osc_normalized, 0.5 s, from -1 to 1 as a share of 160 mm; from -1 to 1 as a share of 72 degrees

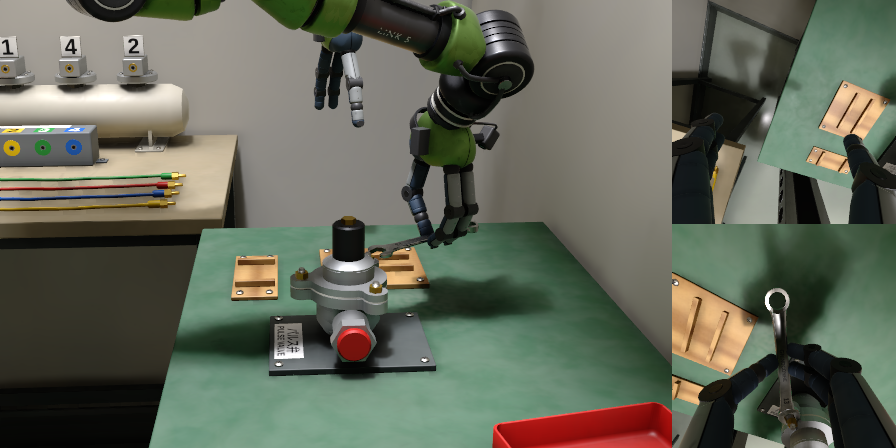R 553 13 97, -5 -3 -100, 56 -83 0, 7, tips 0 -14 144, 12 11 146, -12 10 146. L 459 325 192, 0 -1 -100, 26 -97 1, 126, tips 0 75 145, 12 -73 147, -12 -74 147. Base. Camera 366 -1021 457, 6 95 -32, 100 -6 0

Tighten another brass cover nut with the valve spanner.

[-0.028, -0.028, -0.002, 0.000, 0.000, 0.000, 1.00, 0.000, -0.008, 0.005, 0.000, 0.000, 0.000, 0.000, 0.000, 0.000, 0.000, 0.000, 0.000, 0.000, 0.000, 0.000, -1.00, 0.000, 0.000, 0.000, 0.000, 0.000, 0.000, 0.000, 0.000, 0.000, 0.000, 0.000, 0.000]
